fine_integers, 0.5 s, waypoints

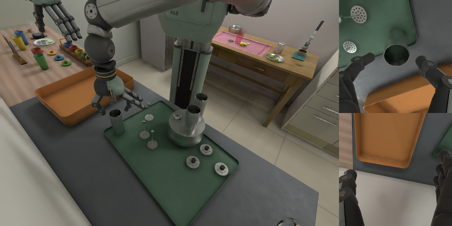R 435 -389 337, 0 0 -100, 0 100 0, 126, tips 0 -75 145, 23 74 147, 0 74 147, -23 74 147. L 521 -129 135, 0 0 -100, 64 -77 0, 67, tips 0 43 145, 23 -103 129, 0 -41 146, -23 -102 129. Base. Camera 852 188 560, -67 -21 -71, -36 93 7
43547,-38909,33715,0,-31401,-30,12610,0,-7530,14509,2303,7363,14674,0,7363,14674,-2303,7363,14674,52072,-12940,13495,29524,10733,-24,6678,0,4300,14456,2303,-10280,12890,0,-4148,14623,-2303,-10245,12934,0,0,0

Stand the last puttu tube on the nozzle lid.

43589,-38906,33698,0,-31397,-39,12610,0,-7528,14510,2303,7360,14675,0,7360,14675,-2303,7360,14675,52126,-12956,10919,29519,10831,59,4661,0,3177,14463,2303,-10176,12994,0,-2881,14582,-2303,-10204,12960,1,9,-2
